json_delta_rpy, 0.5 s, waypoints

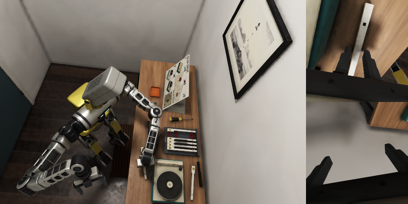R 357 -343 315, 40 -15 -91, 53 84 9, 110. L 474 -38 30, 0 0 -100, -70 -71 0, 25. Base. Camera 581 -343 1404, -23 47 -85, 80 59 11

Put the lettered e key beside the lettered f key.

{"left": {"position": {"x": 0.0, "y": 0.0, "z": -2.5}, "rotation": {"roll": 0.0, "pitch": -0.1, "yaw": 0.0}, "grip": 0.00}}
